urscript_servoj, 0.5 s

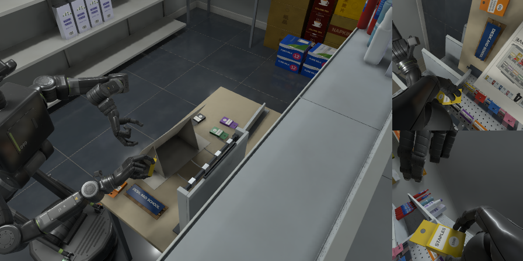R joints 61 30 -61 93 -13 -7 57, 622 19 319, 76 51 -41, 12 51 85, 45, tips 14 17 124, 23 77 125, 6 77 125, -10 43 56, -22 41 51. L joints 76 43 -53 123 55 -85 -59, 510 149 345, 89 26 -38, -1 83 56, 64, tips 15 -7 124, 24 -86 125, 7 -86 126, -10 -40 66, -21 -39 60. Torso joints 302. Base. Camera 1029 -620 1279, -22 66 -71, 95 32 0
servoj([1.0696, 0.5205, -1.0672, 1.6152, -0.2350, -0.1193, 0.9898]) # right
rq_move(135) # right
set_thumb([0.014, 0.017, 0.124]) # right
set_index([0.023, 0.077, 0.125]) # right
set_middle([0.006, 0.077, 0.125]) # right
set_ring([-0.010, 0.043, 0.056]) # right
set_little([-0.022, 0.041, 0.051]) # right
servoj([1.3341, 0.7458, -0.9297, 2.1495, 0.9536, -1.4833, -1.0328]) # left
rq_move(86) # left
set_thumb([0.015, -0.007, 0.124]) # left
set_index([0.024, -0.086, 0.125]) # left
set_middle([0.007, -0.086, 0.126]) # left
set_ring([-0.010, -0.040, 0.066]) # left
set_little([-0.021, -0.039, 0.060]) # left
set_torso([0.302])
set_base([0.000, 0.000, 0.0000])

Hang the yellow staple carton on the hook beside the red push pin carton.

servoj([1.0688, 0.5203, -1.0663, 1.6160, -0.2354, -0.1191, 0.9898]) # right
rq_move(175) # right
set_thumb([0.015, 0.028, 0.122]) # right
set_index([0.023, 0.070, 0.124]) # right
set_middle([0.006, 0.072, 0.124]) # right
set_ring([-0.011, 0.042, 0.056]) # right
set_little([-0.021, 0.041, 0.052]) # right
servoj([1.3290, 0.6467, -1.0904, 2.0639, 0.8008, -1.3315, -1.3562]) # left
rq_move(85) # left
set_little([-0.021, -0.040, 0.059]) # left
